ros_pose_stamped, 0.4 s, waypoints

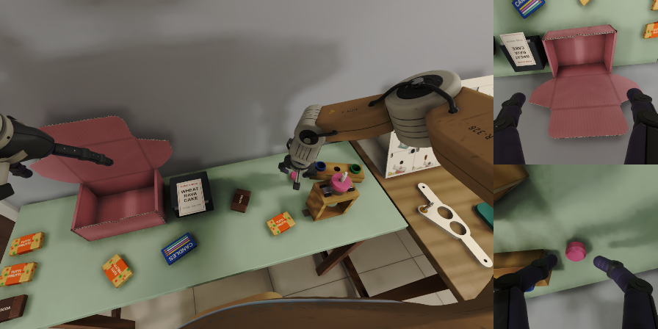R 487 -300 43, 29 -18 -94, 50 87 -1, 46, tips 0 -32 146, 0 31 147. L 437 250 332, 34 -2 -94, 7 100 0, 126, tips 0 75 146, 0 -74 147. Base. Camera 89 -19 692, 59 -16 -80, -26 -97 0
right_pose: {position: {x: 0.4874, y: -0.3001, z: 0.0434}, orientation: {x: 0.255, y: 0.951, z: -0.050, w: 0.166}}
right_gripper: {position: 0.0458}
right_thumb: {thumb_x: 0.0000, thumb_y: -0.0318, thumb_z: 0.1461}
right_index: {index_x: 0.0000, index_y: 0.0307, index_z: 0.1465}
left_pose: {position: {x: 0.4373, y: 0.2502, z: 0.3323}, orientation: {x: 0.035, y: 0.984, z: -0.007, w: 0.172}}
left_gripper: {position: 0.1261}
left_thumb: {thumb_x: 0.0000, thumb_y: 0.0746, thumb_z: 0.1460}
left_index: {index_x: 0.0000, index_y: -0.0741, index_z: 0.1465}
base: {forward: 0.0000, left: 0.0000, turn_left: 0.000}

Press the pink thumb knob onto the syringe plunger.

right_pose: {position: {x: 0.4950, y: -0.3050, z: 0.0179}, orientation: {x: 0.254, y: 0.951, z: -0.050, w: 0.167}}
right_gripper: {position: 0.0333}
right_thumb: {thumb_x: 0.0000, thumb_y: -0.0245, thumb_z: 0.1461}
right_index: {index_x: 0.0000, index_y: 0.0238, index_z: 0.1465}
left_pose: {position: {x: 0.4375, y: 0.2503, z: 0.3322}, orientation: {x: 0.035, y: 0.984, z: -0.006, w: 0.173}}
